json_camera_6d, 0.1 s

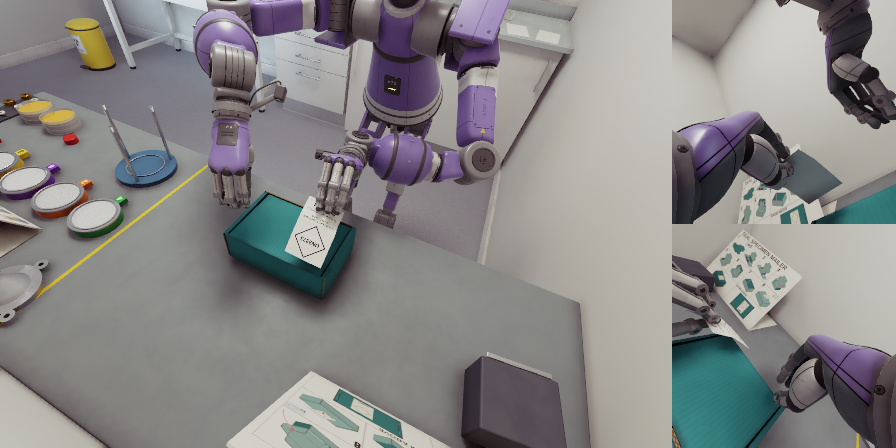R -173 -51 591, -4 73 68, -1 68 -73, 12, tips 15 34 124, 21 61 125, 4 62 125, -13 61 122. L -22 -33 573, -27 92 -29, 4 31 95, 0, tips 15 -39 124, 22 -50 125, 4 -51 125, -12 -47 121. Base. Camera 1378, 8 -67 -74
{"right": {"position": [-0.173, -0.051, 0.591], "rotation": [0.999, 0.039, 0.022, -0.011, 0.679, -0.734], "gripper": 0.012, "thumb": [0.015, 0.034, 0.124], "index": [0.021, 0.061, 0.125], "middle": [0.004, 0.062, 0.125], "ring": [-0.013, 0.061, 0.122]}, "left": {"position": [-0.022, -0.033, 0.573], "rotation": [-0.963, -0.245, 0.117, 0.036, 0.315, 0.948], "gripper": 0.000, "thumb": [0.015, -0.039, 0.124], "index": [0.022, -0.050, 0.125], "middle": [0.004, -0.051, 0.125], "ring": [-0.012, -0.047, 0.121]}, "base": [0.000, 0.000, 0.000]}

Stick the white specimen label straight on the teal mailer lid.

{"right": {"position": [-0.154, -0.038, 0.590], "rotation": [0.999, 0.047, 0.004, -0.029, 0.676, -0.737], "gripper": 0.012, "thumb": [0.015, 0.033, 0.124], "index": [0.021, 0.061, 0.126], "middle": [0.004, 0.061, 0.125], "ring": [-0.013, 0.062, 0.122]}, "left": {"position": [-0.064, -0.047, 0.594], "rotation": [-0.958, -0.251, 0.135, 0.047, 0.327, 0.944], "gripper": 0.000, "thumb": [0.016, -0.049, 0.120], "index": [0.020, -0.044, 0.123], "middle": [0.004, -0.048, 0.123], "ring": [-0.012, -0.048, 0.121]}, "base": [0.000, 0.000, 0.000]}
